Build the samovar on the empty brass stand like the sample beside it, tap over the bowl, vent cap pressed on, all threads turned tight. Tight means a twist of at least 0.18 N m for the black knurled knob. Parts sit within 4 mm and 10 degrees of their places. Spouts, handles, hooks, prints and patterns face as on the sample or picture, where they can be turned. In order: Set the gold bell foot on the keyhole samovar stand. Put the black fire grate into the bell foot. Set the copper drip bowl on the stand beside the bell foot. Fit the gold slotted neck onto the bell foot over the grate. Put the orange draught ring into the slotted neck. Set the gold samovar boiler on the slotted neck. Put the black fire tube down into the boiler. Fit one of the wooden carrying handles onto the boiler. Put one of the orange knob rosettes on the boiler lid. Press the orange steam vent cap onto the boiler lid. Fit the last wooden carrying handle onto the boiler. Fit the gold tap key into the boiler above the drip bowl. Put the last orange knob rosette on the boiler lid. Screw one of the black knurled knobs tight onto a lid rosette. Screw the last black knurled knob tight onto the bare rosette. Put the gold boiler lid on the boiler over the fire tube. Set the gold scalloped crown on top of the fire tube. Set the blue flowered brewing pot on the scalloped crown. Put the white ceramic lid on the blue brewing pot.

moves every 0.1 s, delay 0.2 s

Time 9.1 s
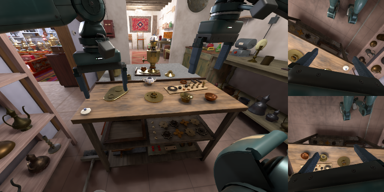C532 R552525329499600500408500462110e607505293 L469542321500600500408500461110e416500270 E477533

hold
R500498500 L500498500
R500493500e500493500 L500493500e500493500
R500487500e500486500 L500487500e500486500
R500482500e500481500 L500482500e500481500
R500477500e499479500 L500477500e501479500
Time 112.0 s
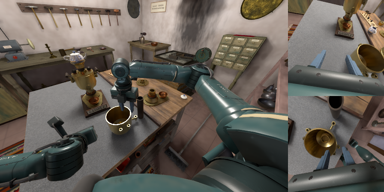C537 R480590335500600500597500476033e554545337 L433593309458561567585500553063e384556253 E473538

R500511501
hold
hold
R500500500
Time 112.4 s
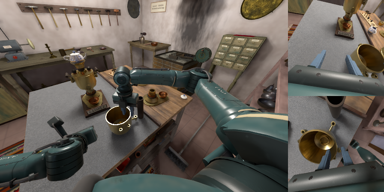C537 R480595336500600500597500476033e554547337 L433593309458561567585500553063e384556253 E473538

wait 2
R502504503
R503510505501500500500
R502517504501499500500
R501522503
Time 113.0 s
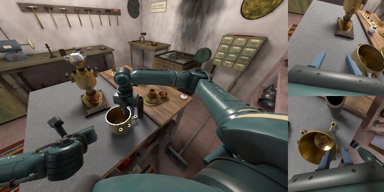C537 R481597337500600501597500476033e555548337 L433593309458561567585500553063e384556253 E473538

R501524502
R501524501
R500523500
R500522500
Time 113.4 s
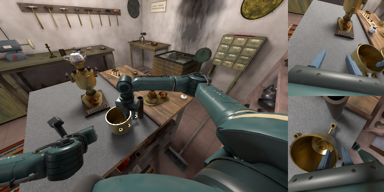C537 R481607338500600501597500477033e556553336 L433593309458561567585500553063e384556253 E473538

R500518500
R500513500e499501500
R500507499e500500500
hold
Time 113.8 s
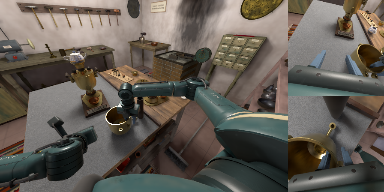C537 R481615338500600501597500477033e555556335 L433593309458561567585500553063e384556253 E473538

hold
hold
R500500500500500500466
hold
hold
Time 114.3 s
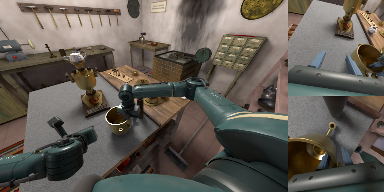C537 R481616338500600501597501477028e556556335 L433593309458561567585500553063e384556253 E473538

hold
hold
hold
hold
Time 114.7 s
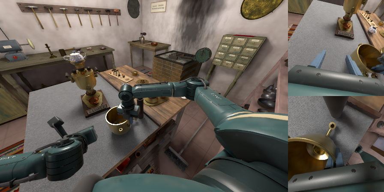C537 R481616338499600501597501477003e556556335 L433593309458561567585500553063e384556253 E473538

hold
R500494501
R500487501
R499478500
R498471499
R502463497501501503500
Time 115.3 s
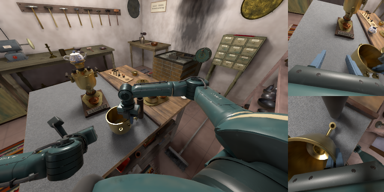C537 R481613338502600500597498476003e555554336 L433593309458561567585500553063e384556253 E473538

R506458495501502502500
R509452493501503502500
R511447493500503502500e513475501
R514446495500503502500e514474499
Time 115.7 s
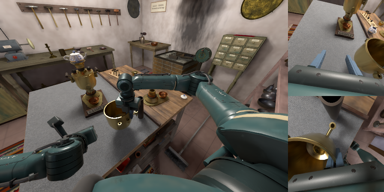C537 R483598336501600500597499475003e558547336 L433593309458561567585500553063e384556253 E473538

R517446498501504501500e514478498
R519447503501504502500e519471496
R522449508500503502500e522463493
R525451514501504501500e525463490
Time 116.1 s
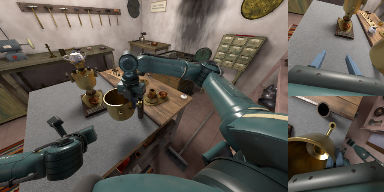C537 R491575334501600501595499470003e564536336 L433593309458561567585500553063e384556253 E473538

R527455519501504501500e526466487
R529462526501504502500e525473486
R530470534501504502500e523484488
R530482540501504502500e518495492
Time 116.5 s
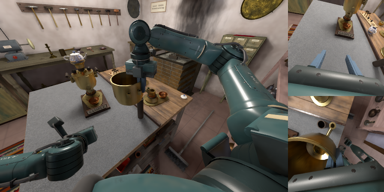C537 R502556340501600500594498465003e573521331 L433593309458561567585500553063e384556253 E473538

R528495543501503501500e514502495
R524508545502503501500e509507498
R520518545502504501500e504511501
R515527542501504501500e500513503
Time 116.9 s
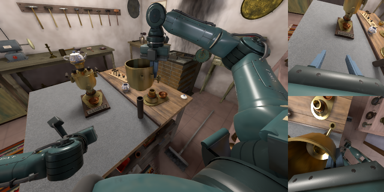C537 R515551358501600499592499460003e578521329 L433593309458561567585500553063e384556253 E473538

R510534538501503502500e498514504
R505539535501503502500e493514506
R501540532502503501500e492515505
R498538526502503501500e491515505
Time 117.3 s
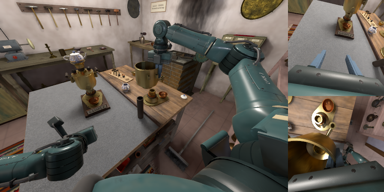C537 R521564376500600499589499455003e576527331 L433593309458561567585500553063e384556253 E473538

R496533520502503501500e490513505
R496524513e493510503
R496514508501501502500e495505502
R497504503
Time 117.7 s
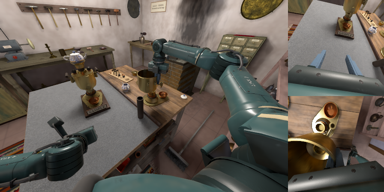C537 R521581387501600499587499450003e571533333 L433594309458561567585500553063e384556253 E473538

hold
hold
R499497500502500502500
hold
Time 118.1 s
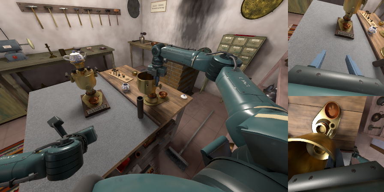C537 R520584388500600499587499450003e570533334 L433593309458561567585500553063e384556253 E473538

hold
hold
R500497500501500502500
hold
R502497502
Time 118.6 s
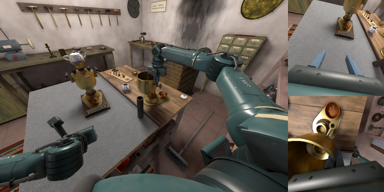C537 R520584388500600500587500450003e571533334 L433593309458561567585500553063e384556253 E473538

R504497506502500502500
R508498512
R513498517
R517500522
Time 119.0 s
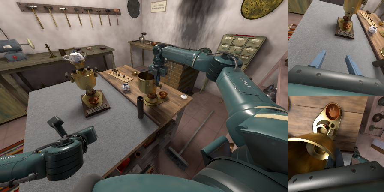C537 R523584391499600500587501450003e571533334 L433593309458561567585500553063e384556253 E473538

R519501524502501502500
R516503520
R510505514
R505507507
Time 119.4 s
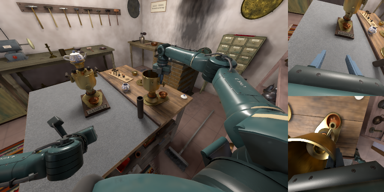C537 R530586401498600501586502449003e567535335 L433593309458561567585500553063e384556253 E473538

R501506502
R499504500
R499503500501500502500
R499503500
